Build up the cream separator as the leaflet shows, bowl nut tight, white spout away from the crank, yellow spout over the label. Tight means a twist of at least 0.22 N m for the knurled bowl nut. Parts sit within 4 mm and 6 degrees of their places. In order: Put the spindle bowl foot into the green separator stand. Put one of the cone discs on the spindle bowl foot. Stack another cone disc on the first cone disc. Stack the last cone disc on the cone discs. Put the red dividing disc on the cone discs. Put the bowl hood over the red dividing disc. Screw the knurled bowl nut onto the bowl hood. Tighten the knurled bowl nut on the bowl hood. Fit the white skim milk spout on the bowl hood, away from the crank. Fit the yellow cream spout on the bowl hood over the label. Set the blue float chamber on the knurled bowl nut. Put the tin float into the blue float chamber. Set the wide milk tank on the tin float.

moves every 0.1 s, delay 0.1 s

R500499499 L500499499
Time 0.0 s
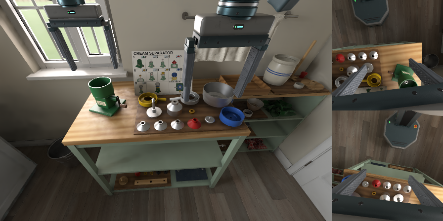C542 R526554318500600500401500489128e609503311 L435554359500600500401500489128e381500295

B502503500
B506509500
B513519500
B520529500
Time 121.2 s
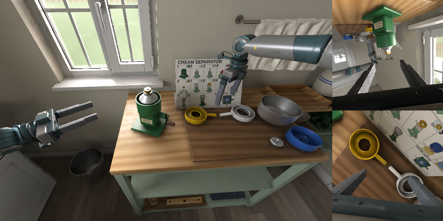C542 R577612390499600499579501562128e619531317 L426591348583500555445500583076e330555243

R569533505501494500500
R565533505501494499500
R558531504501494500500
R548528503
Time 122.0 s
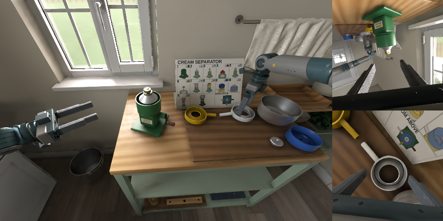C542 R609630392499600499572501570128e629544311 L426591348583500555445500583076e330555243

R503502499501500500500
R501500499
hold
hold
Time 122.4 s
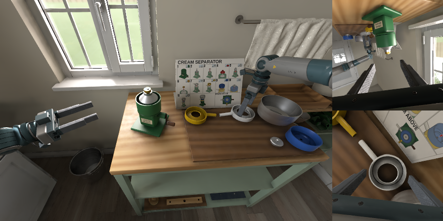C542 R610631392500600500572500570128e630545311 L426591348583500555445500583076e330555243

hold
hold
R499499499 L499499499
R498499499
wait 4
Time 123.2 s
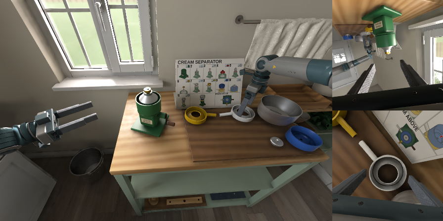C542 R609631392500600500572500570128e630545311 L425591348583500555445500583076e330555243

R501501499
R501504499
R501509499e496502504
R501514499
R500517499
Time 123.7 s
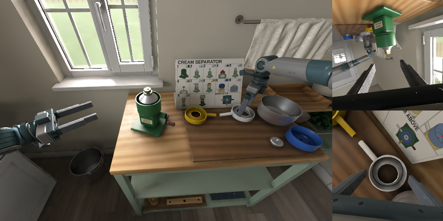C542 R610632392500600500572500570128e629545311 L425591348583500555445500583076e330555243

R500519499
R500517499
R500514499
hold
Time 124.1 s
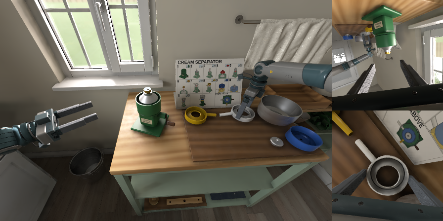C542 R610638392500600500572500570128e629547312 L425591348583500555445500583076e330555243

R500504499
hold
R500499499500500500460
R500499499500500500460
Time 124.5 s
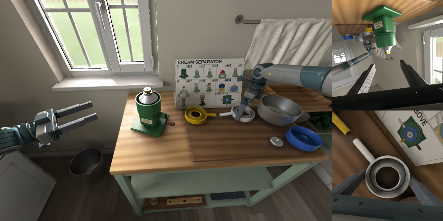C542 R610640392500600500572500570128e629548312 L425591348583500555445500583076e330555243

R500499499500500500490 L500500499
R500499499500500500490
R500499499500500500490
L500499499
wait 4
R498489498
R494478498500501500500
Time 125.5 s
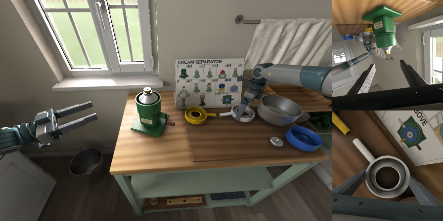C542 R610640392500600500572500570123e629548313 L425591348583500555445500583076e330555243

R484463497500503500500
R471454496500504500500
R457450495500505500500
R446450494500505500500e484472510
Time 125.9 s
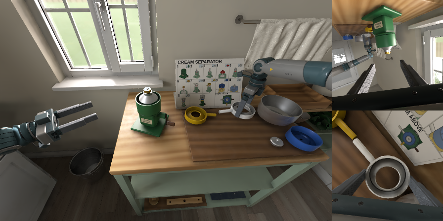C542 R606632392500600500573500568123e629544312 L425591348583500555445500583076e330555243

R439454493500505500500e480471512
R435457492499505500500
R433460492499505500500
R433461491499505501500
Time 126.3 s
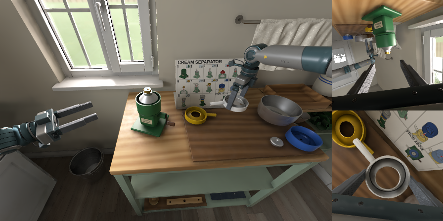C542 R589618391500600500577500564123e624536314 L425591348583500555445500583076e330555243

R432462492500505501500
R432462491500505501500
R432462491500505500500e463475517
R432462492500505500500e459474517
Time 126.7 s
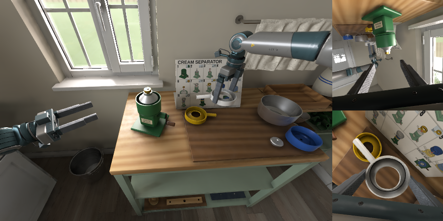C542 R568606389500600500580500560123e616529319 L425591348583500555445500583076e330555243

R432461492500505500500
R432462492500505500500
R432462492500505501500
R432463492500505501500
